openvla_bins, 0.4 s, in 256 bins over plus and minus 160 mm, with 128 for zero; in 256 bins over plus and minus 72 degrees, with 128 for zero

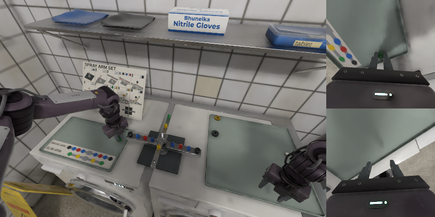R 400 309 549, 0 73 69, 70 49 -52, 55. L -228 157 775, 0 73 68, 70 -49 52, 15. Base. Camera 679, 0 -73 -69

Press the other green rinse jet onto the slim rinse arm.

128 128 128 128 128 128 127 141 131 68 129 147 146 0 128 128 128
